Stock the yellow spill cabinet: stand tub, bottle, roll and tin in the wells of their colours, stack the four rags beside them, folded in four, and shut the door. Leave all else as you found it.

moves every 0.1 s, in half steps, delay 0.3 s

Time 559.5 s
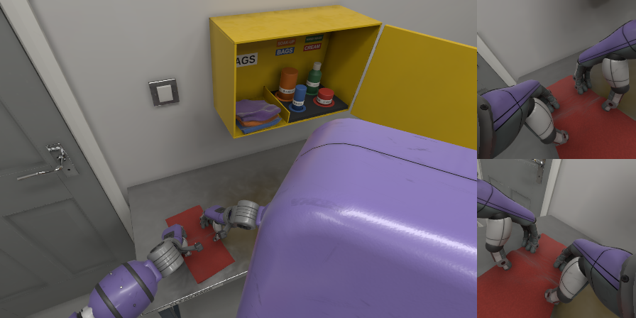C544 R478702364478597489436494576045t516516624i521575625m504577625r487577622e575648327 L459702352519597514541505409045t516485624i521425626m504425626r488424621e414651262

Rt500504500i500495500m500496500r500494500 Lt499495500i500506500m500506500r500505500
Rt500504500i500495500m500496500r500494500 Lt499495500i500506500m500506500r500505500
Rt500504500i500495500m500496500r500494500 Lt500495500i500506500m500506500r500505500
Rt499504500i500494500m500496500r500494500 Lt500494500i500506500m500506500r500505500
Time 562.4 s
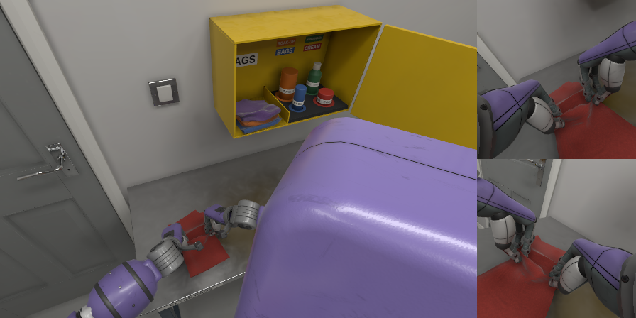C544 R478699364478597490436493576001t516536624i522551626m505553624r488547622e576647327 L459699352519597515541507409000t517464625i521450626m509449626r487453622e413650262

R503472498505500504500e512488504 L502472499506502506500
R503468498507500503500t504539479 L502468499507504507500e490486499
R502466499508500504500m499490495 L502466499510506508500e490484499
R503464498509500506500 L502462499511504509500
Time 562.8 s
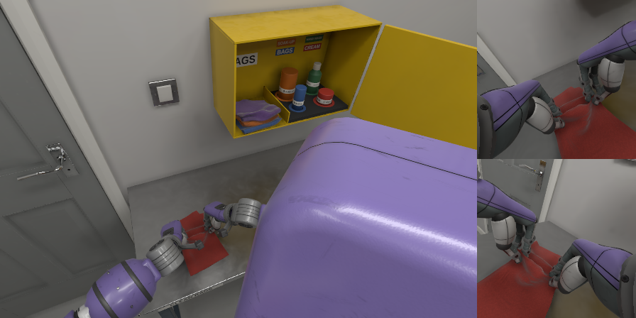C544 R478694364476597493436489576000t516537624i522551626m506553624r488547622e578646327 L459694352516597519541511409000t517464625i521450626m509449626r487453622e412649262

R507460496509500506500 L503460498511504509500
R508454494511500505500t504539479 L506454498511504512500
R507450496512500507500 L506452498512504514500
R508448494513500505500 L507448500513504513500
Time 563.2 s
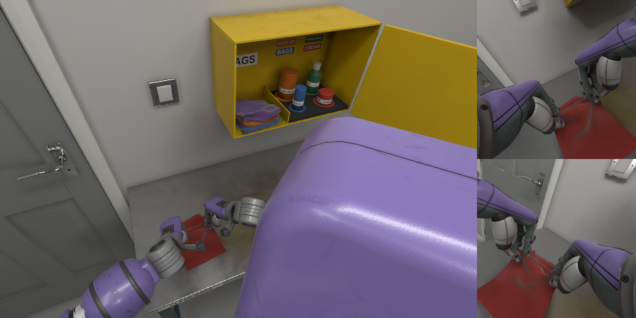C544 R479687364473596498436483575000t516537624i522551626m504552624r488547622e580644327 L459687352512596525537519409000t517464625i521450626m509449626r487453622e411647262

R511448495513500505500 L507446500513504513500e494482509
R511444495514500507500 L509444499514504514500e496480512
R511444495513500508500 L509444499514502514500
R511440495513500508500 L511442498514502514500
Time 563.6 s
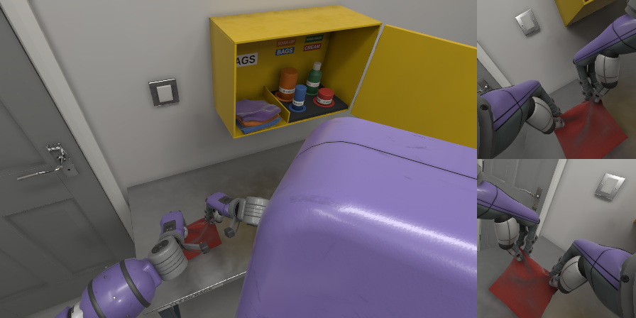C544 R481676363468595508438473573000t516537624i522552626m503551624r488547622e585642326 L461676352503594534532531410000t517464625i521450626m509449626r487453622e410644263

R511438495514498507500t504539479 L511438498516500513500
R514436496514498507500e522474500 L512436497517498510500
R514436496513498505500 L513434498517498510500
R514432496512498507500 L513434498517498510500e505478521
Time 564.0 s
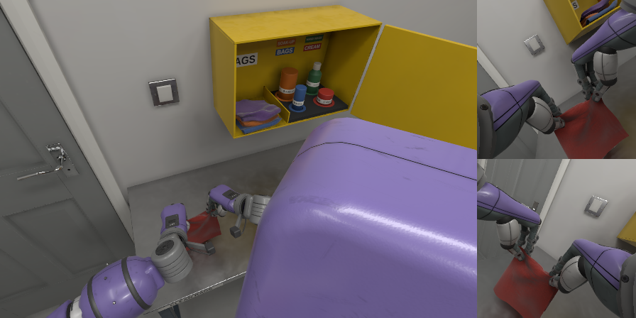C544 R482665362464592516439464570000t517537624i522552626m503551624r488547622e589640326 L462665352495590543527542414000t517464625i521450626m509449626r487453622e410641265

R514432496513496505500 L512434497518496509500e506478523
R514430496514496507500 L512432497518496509500e508480523
R514430496514498507500 L515430497518496509500e511482524
R514430496513498508500 L513430498518496509500e511480524
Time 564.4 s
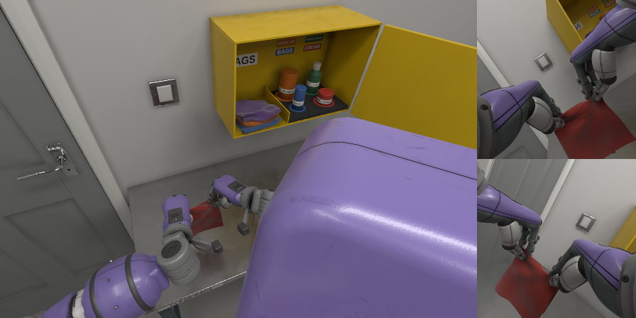C544 R485649361459588525440453565000t517538624i522552626m503552624r488547622e594633326 L465649352488583555525556421000t517464625i521450626m509449626r487453622e411637269

R515432497513498505500 L513432498519496511500e511478524
R515432497514498507500 L512434497519496511500e511478524
R514434496513498505500 L512436497518496509500e513476523
R508458497508498504500 L507460500
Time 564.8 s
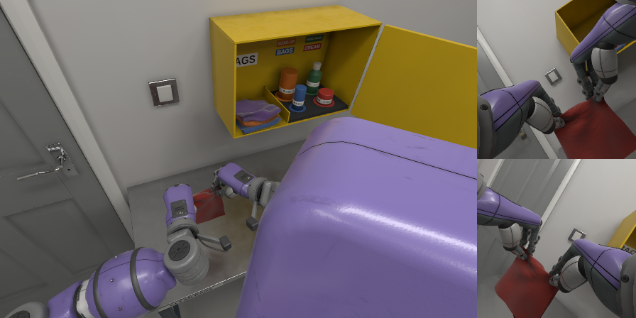C544 R488635361454583533441444559000t517538624i522553626m503552624r488547622e598628325 L467635352481574565523568430000t517464625i521450626m509449626r487453622e413633274

L503484501504500502500
hold
hold
hold
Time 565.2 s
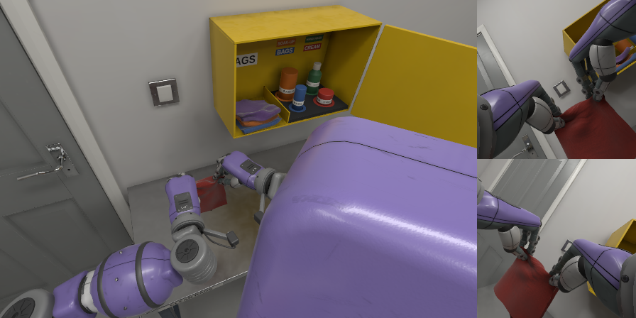C544 R490625360451579537443439554000t517539624i522553626m503552624r488547622e599625325 L469626352477567570521574436000t517464625i521450626m509449626r487453622e415630277

hold
L500500500
hold
hold
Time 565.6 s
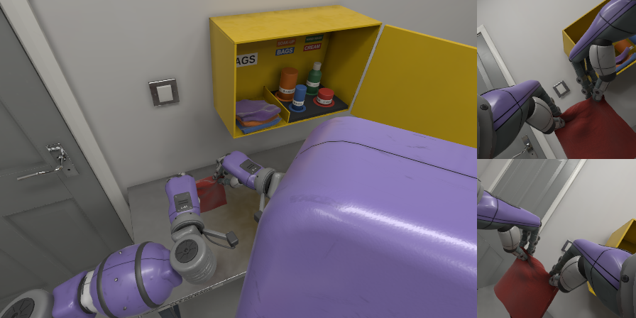C544 R489626360451579537443439554000t517539624i522553626m503552624r488547622e599625325 L469626352477567570521574436000t517464625i521450626m509449626r487453622e415630277

hold
hold
hold
hold
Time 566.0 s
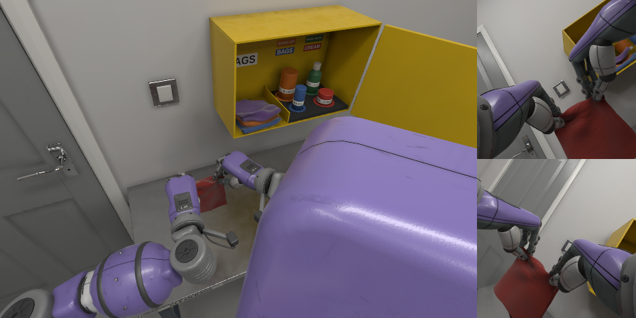C544 R489626360451579537443439554000t517539624i522553626m503552624r488547622e599625325 L469626352477567570521574436000t517464625i521450626m509449626r487453622e415630277

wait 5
R498506504492500510500 L498496504492500510500
R496512508483502518500 L497492509483502518500
R493516512480504523500 L497490514480502523500
R493516512480504523500 L497492514480502523500
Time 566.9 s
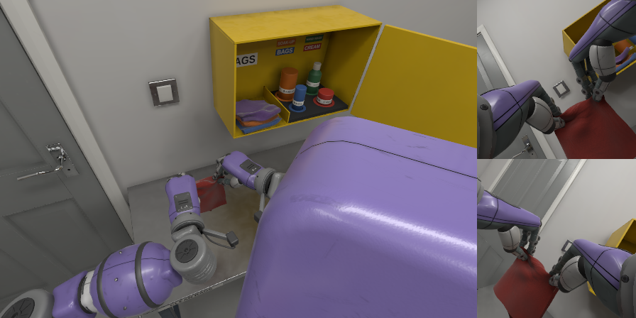C544 R489626360451579537443439555000t517539624i522553626m503552624r488547622e600626325 L469626352477568570520574436000t517464625i521450626m509449626r487453622e415629278

R492518510480504523500 L496492512480502523500
R494518509480504523500 L497492509480502523500
R492518506481502525500 L498494508480502523500e507462514
R492520503481502525500 L500496507481502525500
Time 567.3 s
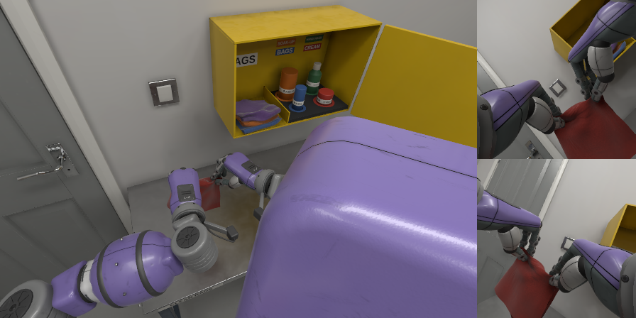C544 R488629362439574527454439564000t517539624i522553626m503552624r488547622e600631323 L468624354466572561508566426000t517464625i521450626m509449626r487453622e417623281

R491522501481502525500 L501498504481502525500
R493522500482502524500 L502500503482502524500
R492522498483502526500 L502500503482502524500
R492522496483502526500e494542480 L504500502483502526500
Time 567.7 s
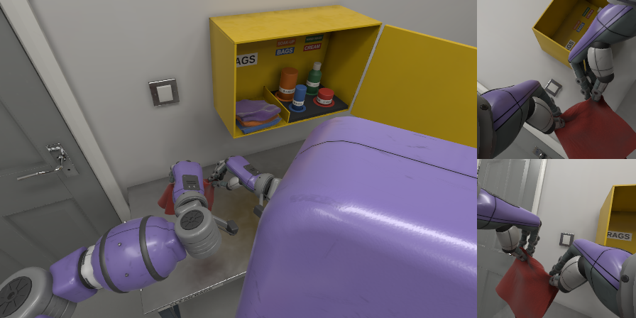C544 R485632363427566519466442574000t516539624i522553626m503552624r488547622e600638320 L467623355454573551496556417000t517464625i521450626m509449626r487453622e419616284

R491522497482502527500 L503500501483502526500
R488520496485500527500 L503502501486500526500
R487522495486500529500 L503502501486500526500
R487522495487500528500 L504502502487500528500e519474514
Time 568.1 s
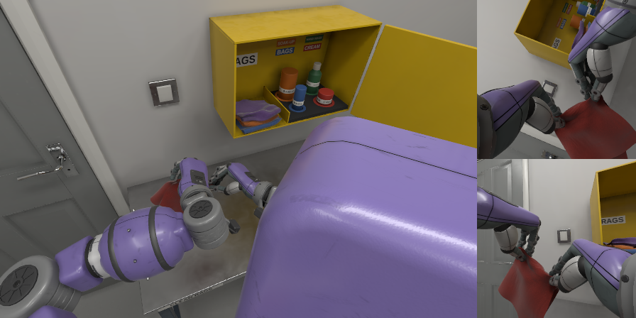C544 R483636362417554512477446581000t516539624i522553626m503552624r488547621e598646316 L467623356442569543486544411000t518464625i521450626m508449626r487453622e422612287

R486520493487502528500 L503500501487500528500
R484518494488502529500 L503502501487500528500
R484520494488500529500 L503502501487500528500
R487520495487500528500 L503502501489500527500
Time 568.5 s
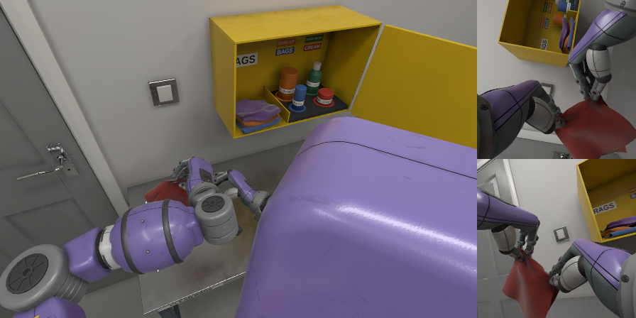C544 R480640361408538507487451586000t516539624i522553626m503552624r488547621e594659309 L467623356429560537479532408000t518464625i521450626m508449626r487453622e426607290

R491512497492500517500 L503502501492500517500
R496504498 Li497526486
hold
L500500500500500500500
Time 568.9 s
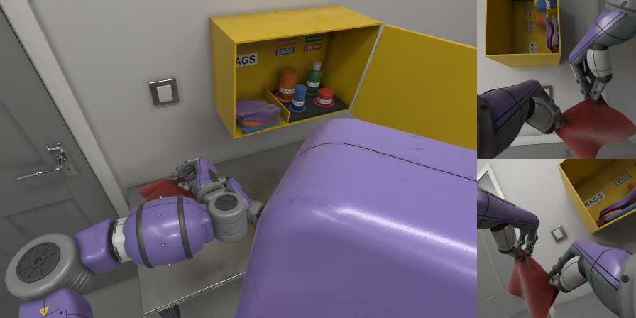C544 R477643359402519505496457590000t516539624i522553626m503552624r488547621e587670301 L467623355419549532474519405000t518464625i521450626m508449626r487453622e429604292

hold
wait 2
Rt504534482i496475487m501492495r500502500
Rt502518492i498489494m501500498r499508501
Rt500498499i499507499m501509500r500512500
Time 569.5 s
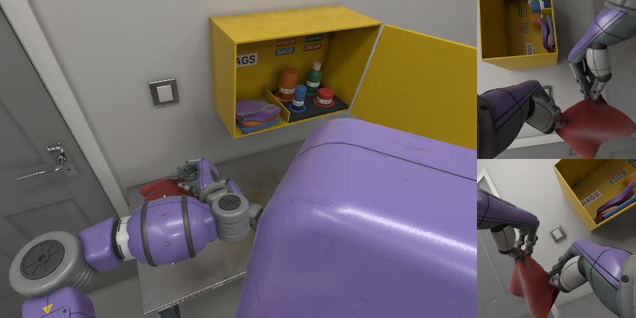C544 R477643359402518505497457590000t516539624i522553626m503552624r488547621e587670301 L467623355418548532474518405000t518464625i521450626m509449626r487453622e429604292

Rt499490501i499513500m501512501r500516501
Rt499487501i499510498m501511501r501511500
Ri499507499m500506501
Rt500497500i500501499m500501500r500502499
hold
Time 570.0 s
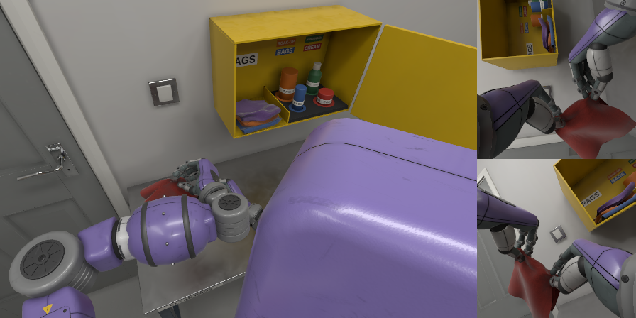C544 R477643359402518505497457590012t515535624i521562626m504562625r487561622e587670301 L467623355418548532474518405000t518464625i521450626m509449626r487453622e429604292

Rt500503500i500502501r500499500
Rt501506499i500499500r500497500
Rt501510498i500497499m500498499
Rt501510497i500495498r500497500
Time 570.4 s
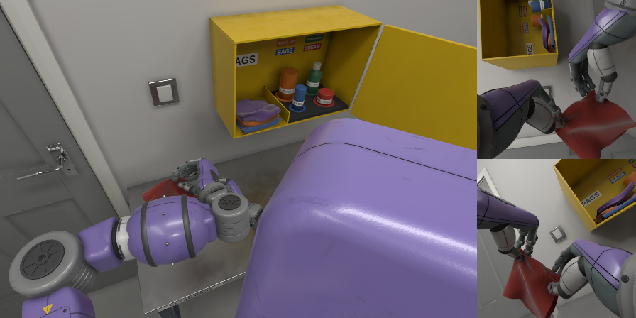C544 R477643359402518505497457590021t515529624i521565625m504565625r488565621e587670301 L467623355418548532474518405000t518464625i521450626m509449626r487453622e429604292

Rt500506498i500497499
Rt500501500
Ri500501501
Rt500498501
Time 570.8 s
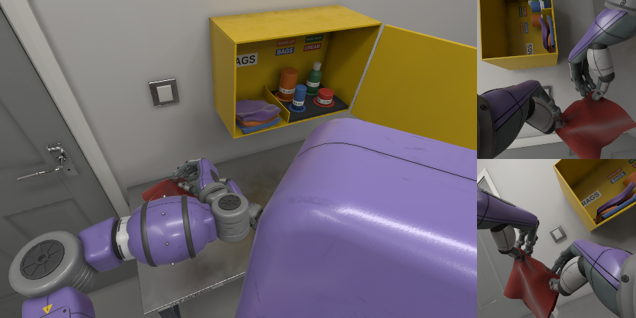C544 R477643359402518505497457590009t516539622i521562624m504563624r488561622e587670301 L467623355418548532474518405000t518464625i521450626m509449626r487453622e429604292

Rt500498501r500499500
Rt500497501i500501500m500500501
hold
Rt500497501
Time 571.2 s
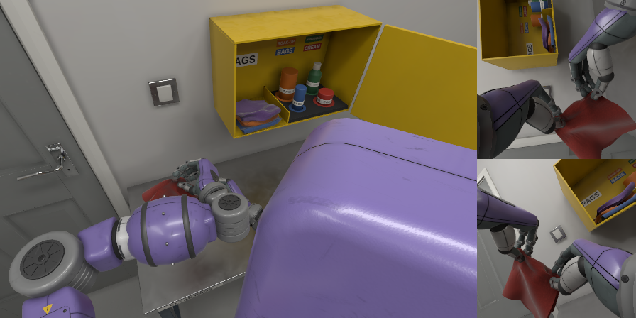C544 R477643359402518505497457590010t516538622i521563625m504563624r488561622e587670301 L467623355418548532474518405000t518464625i521450626m509449626r487453622e429604292

Ri500501501
Rt500498501
Rr500499500
hold
Rm500499500
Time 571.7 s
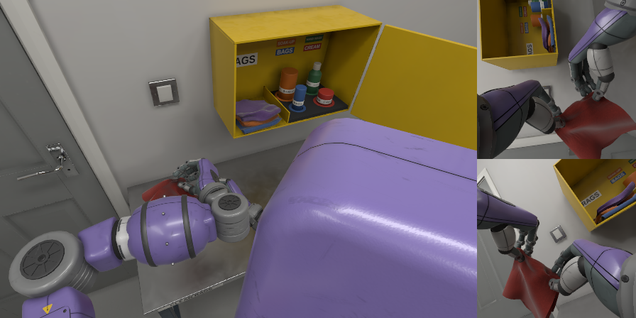C544 R477643359402518505497457590014t516534624i521564625m504563625r488560622e587670301 L467623355418548532474518405000t518464625i521450626m509449626r487453622e429604292

Rr500499500
R497502499
R493504500
R490506499
R487506499
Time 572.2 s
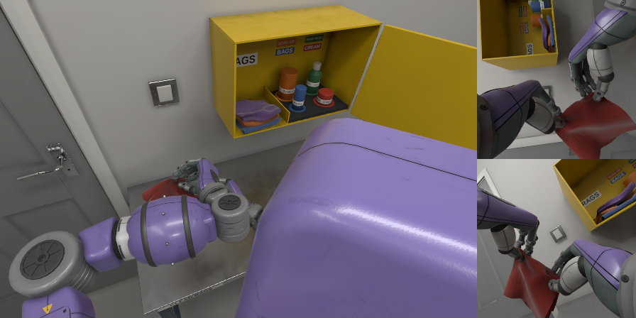C544 R477643359402518505497457590015t515533624i521564625m504562625r488559622e586670301 L467623355418548532474518405000t518464625i521450626m509449626r487453622e429604292

R487506499
R487506499
hold
R496502501
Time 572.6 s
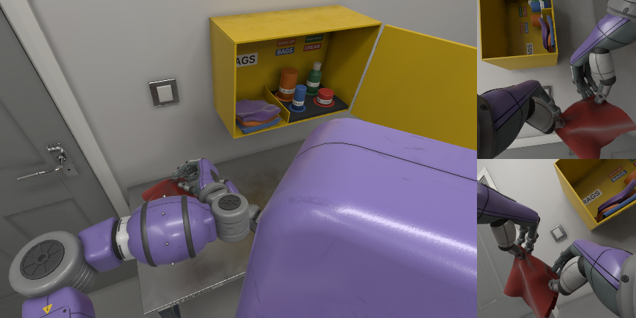C544 R475644359402518505497457590015t515533624i521564625m504562625r488558622e584671301 L467623355418548532474518405000t518464625i521450626m509449626r487453622e429604292

hold
hold
hold
hold
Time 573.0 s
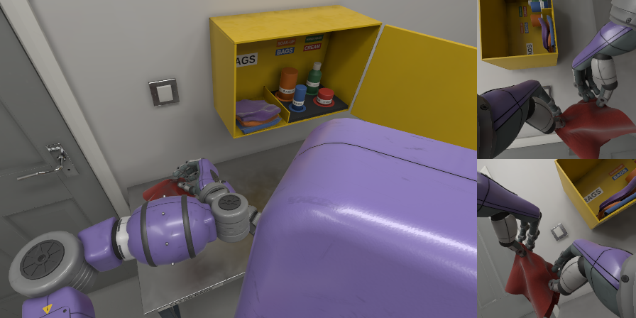C544 R473645359402518505497457590015t515533624i521564625m504562625r488558622e583672301 L467623355418548532474518405000t518464625i521450626m509449626r487453622e429604292

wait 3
R504498502
R508496504
R511494505
R511494505
R508496504
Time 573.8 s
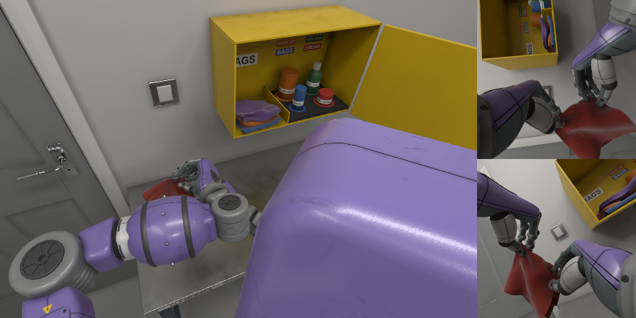C544 R474644360402518505497457590015t515533624i521564625m504562625r488558622e584671301 L467623355418548532474518405000t518464625i521450626m509449626r487453622e429604292

hold
hold
hold
hold
